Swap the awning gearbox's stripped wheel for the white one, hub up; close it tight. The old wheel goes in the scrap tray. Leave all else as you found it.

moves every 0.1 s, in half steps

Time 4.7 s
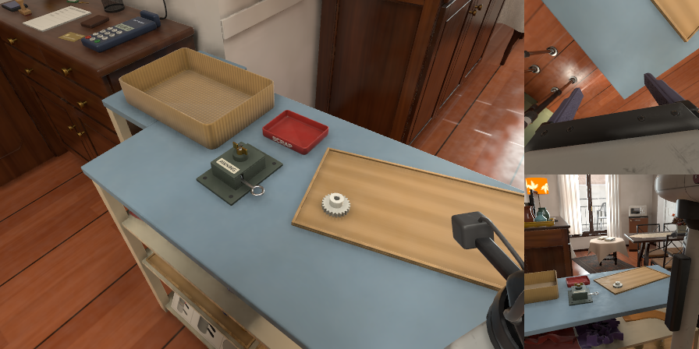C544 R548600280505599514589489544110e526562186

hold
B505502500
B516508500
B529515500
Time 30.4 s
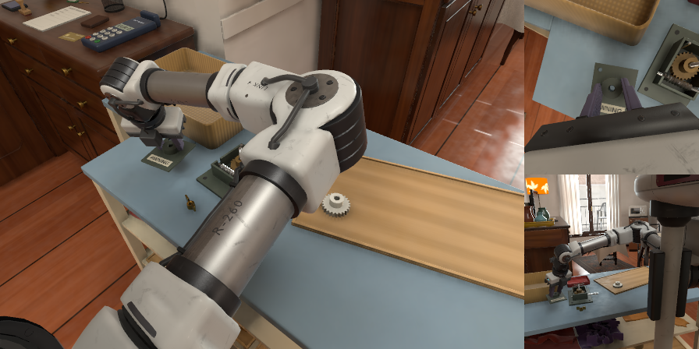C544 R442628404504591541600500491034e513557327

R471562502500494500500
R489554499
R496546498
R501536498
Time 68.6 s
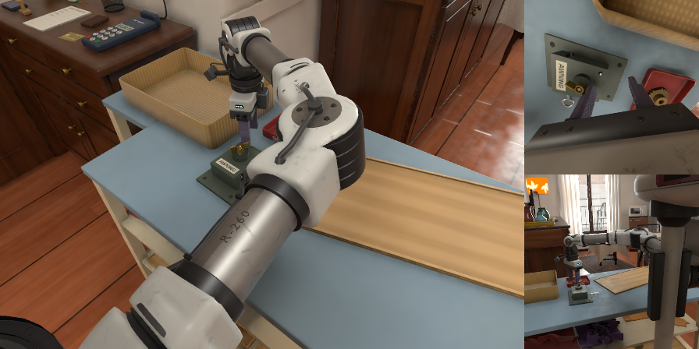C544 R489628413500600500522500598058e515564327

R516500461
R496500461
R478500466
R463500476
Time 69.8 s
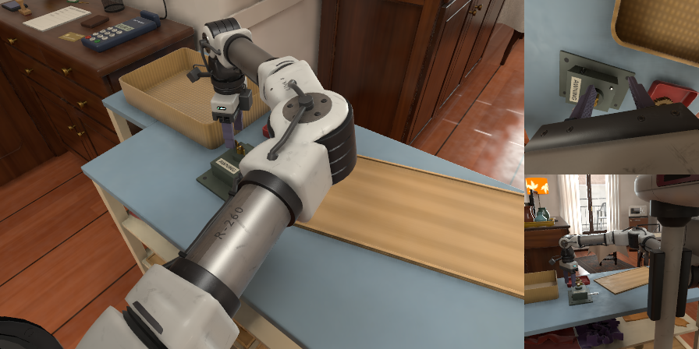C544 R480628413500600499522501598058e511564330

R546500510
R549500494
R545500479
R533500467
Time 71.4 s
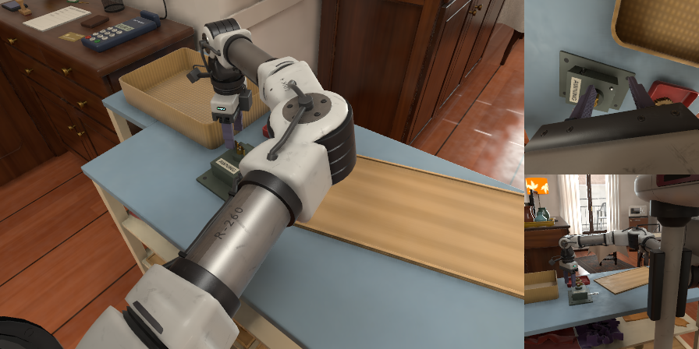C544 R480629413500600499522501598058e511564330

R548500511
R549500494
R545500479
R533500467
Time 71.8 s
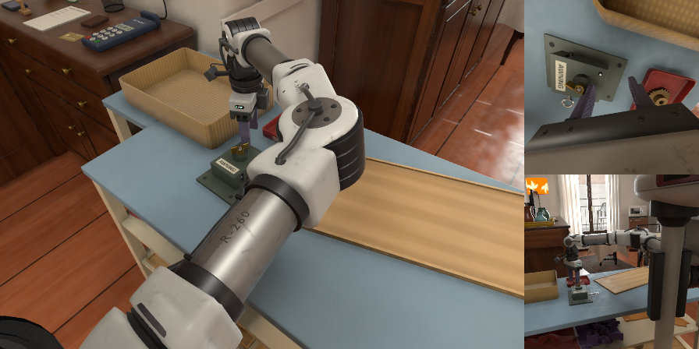C544 R489629413500600500522500598058e515564327

R516500461
R496500461
R479500464
R463500476
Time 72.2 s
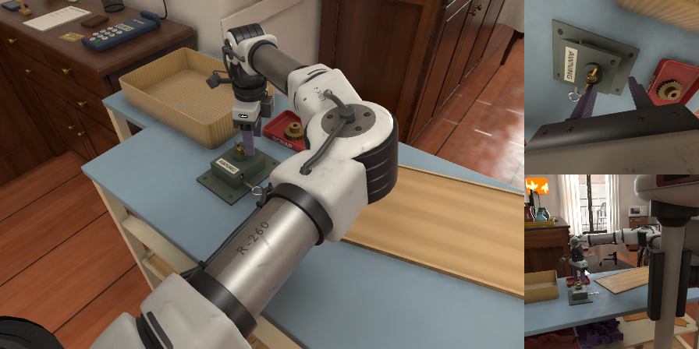C544 R489629405500600500522500598058e521562321

R454500490
R450500508
R456500515
R485500493
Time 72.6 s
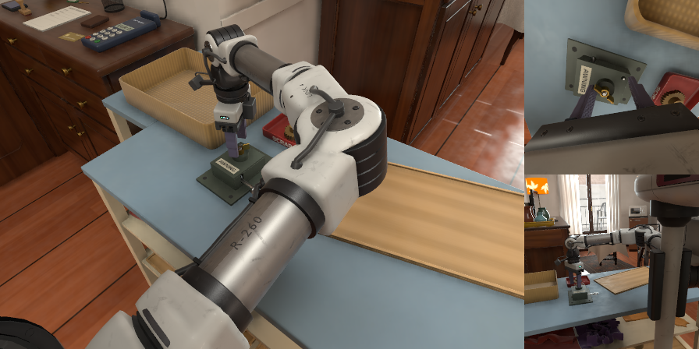C544 R480629406500600500522500598058e518562325

R517500468
R522498471
hold
hold
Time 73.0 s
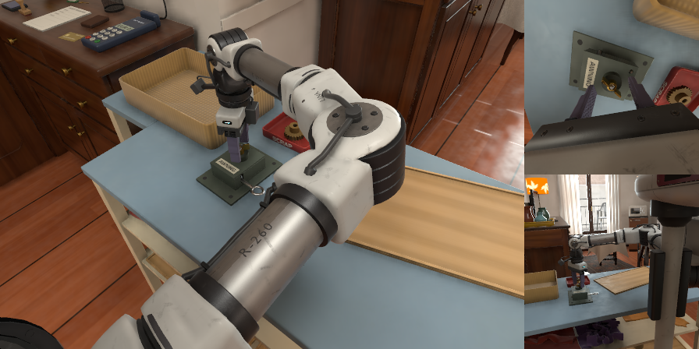C544 R482628401500600500522500598058e522561321

R499502502500500500460
R502500501500502500460
R502500501500500500460
R500500500500500500500
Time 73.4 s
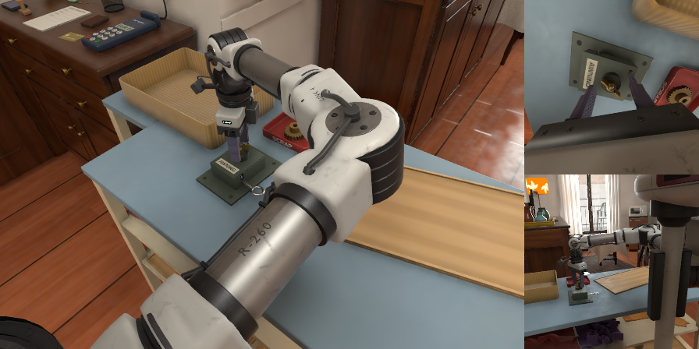C544 R483629401500600500522500597053e522561321

R500500500500500500460
R500500500500500500462
hold
hold
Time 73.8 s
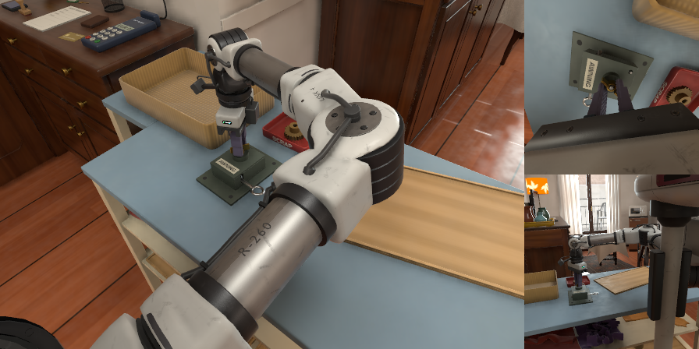C544 R482629401500600500522500598017e522561321

hold
hold
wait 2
R500500500500536500500
R500500500500570500500
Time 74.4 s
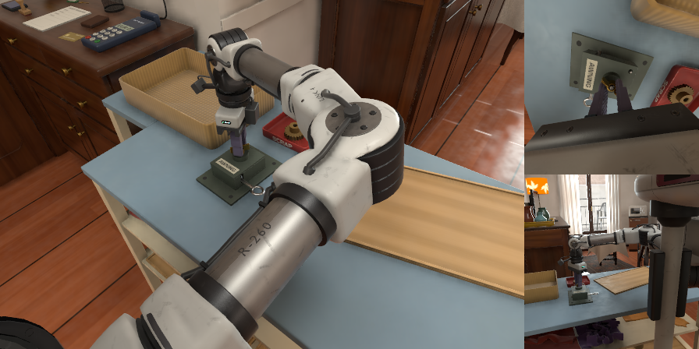C544 R482629401500600500531500595016e522561321

R500500500500584500500
R499500502500586500500
R499500502497586501500
R499500502499586502500
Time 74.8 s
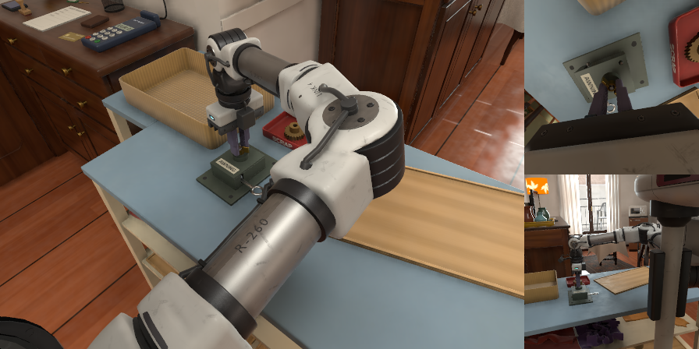C544 R482629401500600500581500559016e521559321

R500500500500586500500
R499500502500582500500
R499500502499566502500
R499500502500548500500
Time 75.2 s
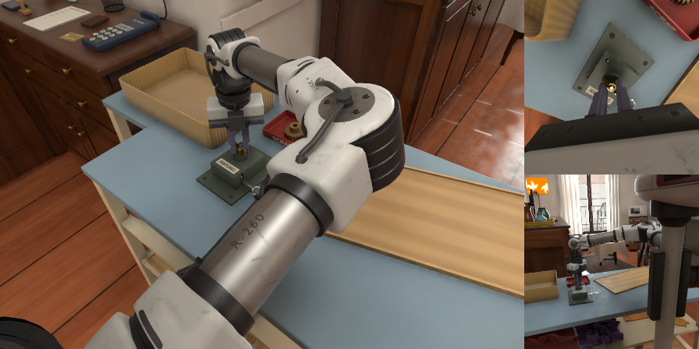C544 R482629401500600500600500506016e521557321

R500500500500540500500
R499500502500540500500
R499500502500538500500
R499500502500538500500
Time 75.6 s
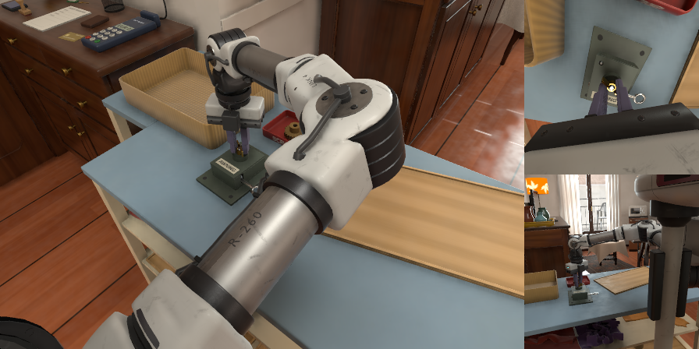C544 R482629401500600500597500478016e520556321

R499500502500540500500
R499500502500538500500
R499500502499530502500
R500500500499522502500
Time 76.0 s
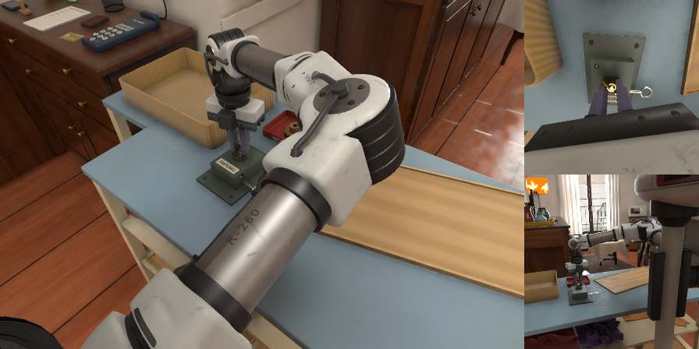C544 R483629401500600500589500455016e520555321

R500500500500496500500
hold
hold
R500500500500498500500
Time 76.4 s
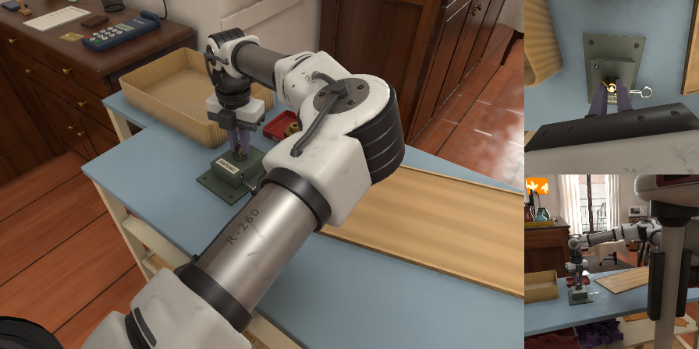C544 R483629401501600500590499456016e520555321

hold
R500500500500500500520
hold
hold
hold
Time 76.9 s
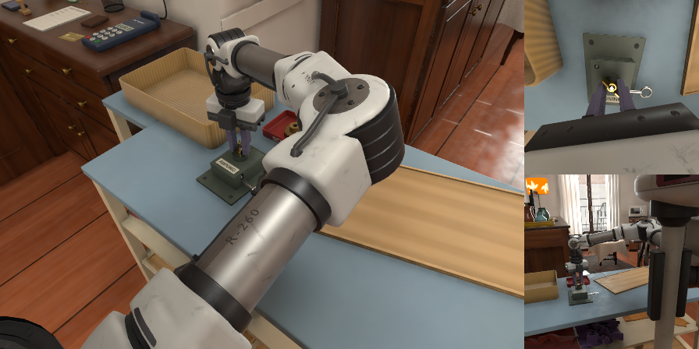C544 R483629401501600500590499457029e520555321

hold
hold
R500494500
R500472500
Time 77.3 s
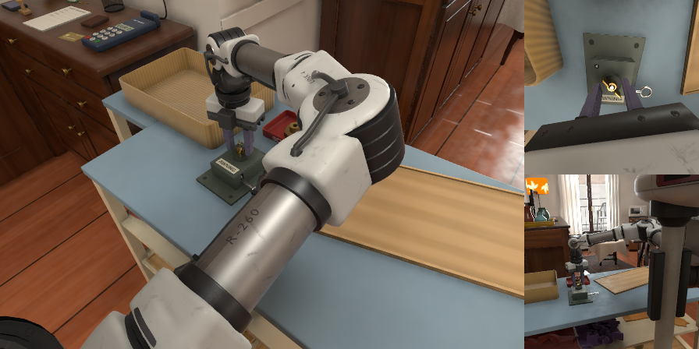C544 R482628401500600500590499457036e520555321

R499446497503500499500
R499426488507500499500
R497420474512500499540e521456459
R492424455521500497540e545470437
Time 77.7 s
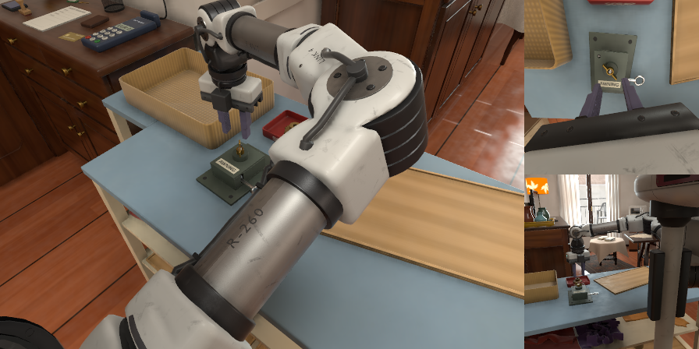C544 R482612397502600507590501457036e522547316

R491436439528498496540e560488422
R490452431533500495540e561496416
R489468433533500495540e554510421
R490480440528500496540e545520435
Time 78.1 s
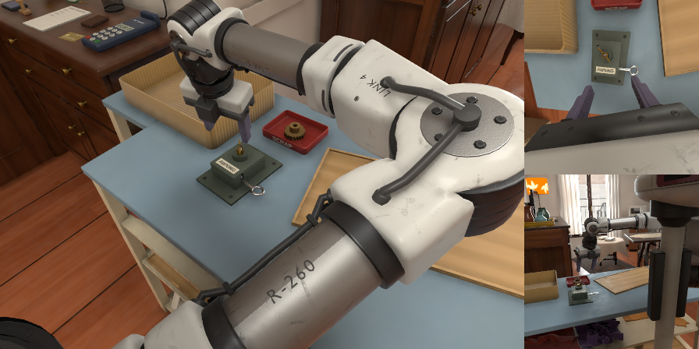C544 R480603383505595531591508458075e534546299

R493488453523500497540
R495494467516500499528
R497498479509500500500
R498500490
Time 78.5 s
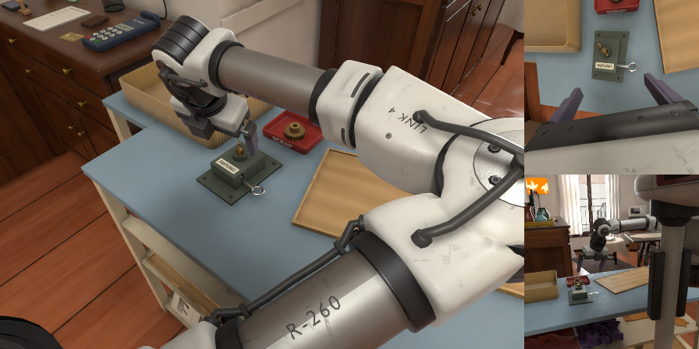C544 R479602377506591541591512459110e539547290

hold
hold
hold
hold
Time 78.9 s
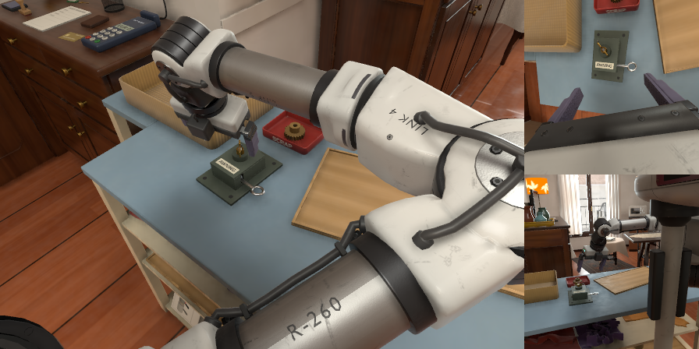C544 R479602377506591540591512459110e539547290

hold
hold
hold
hold
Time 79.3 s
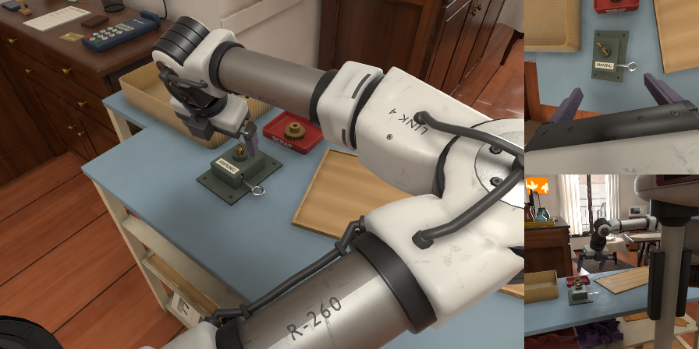C544 R479602377506591540591512459110e539547290

done
